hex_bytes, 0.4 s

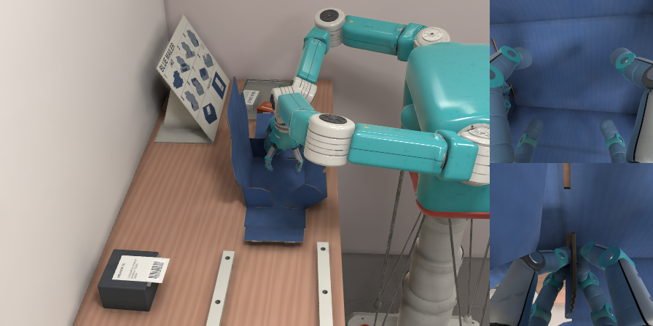R 37 1000 1481, -42 91 3, -70 -30 -65, 0, tips 0 -7 122, 9 0 122, 0 7 122, -9 0 123. L 74 942 1341, 0 98 19, 58 16 -80, 92, tips 0 53 123, 52 0 123, 0 -52 123, -52 0 123. Base. Camera 1928, -2 58 82, 100 4 0

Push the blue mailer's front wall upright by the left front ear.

800800800800800800FFF80080080080080080080080080080080080087B97360DAA8A2296744F800800800800800800800800800800800800800800800
